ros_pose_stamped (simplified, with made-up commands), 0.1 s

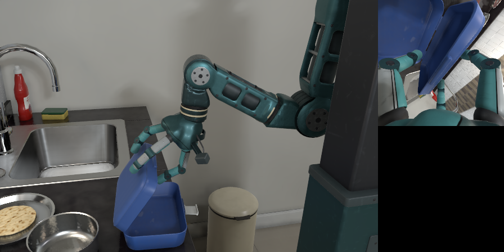R 141 392 153, 7 72 -69, 6 69 72, 88, tips 0 -52 153, 45 26 153, -45 26 153. Camera -542 452 525, 90 -21 -38, -22 -97 2
pose: {position: {x: 0.1407, y: 0.3922, z: 0.1532}, orientation: {x: 0.043, y: 0.918, z: 0.394, w: 0.019}}
gripper: {position: 0.0877}
thumb: {thumb_x: 0.0000, thumb_y: -0.0519, thumb_z: 0.1525}
index: {index_x: 0.0452, index_y: 0.0261, index_z: 0.1526}
middle: {middle_x: -0.0453, middle_y: 0.0262, middle_z: 0.1526}

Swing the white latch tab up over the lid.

pose: {position: {x: 0.1378, y: 0.3647, z: 0.1319}, orientation: {x: 0.043, y: 0.920, z: 0.390, w: 0.018}}
gripper: {position: 0.0874}
index: {index_x: 0.0451, index_y: 0.0263, index_z: 0.1526}
middle: {middle_x: -0.0451, middle_y: 0.0263, middle_z: 0.1526}
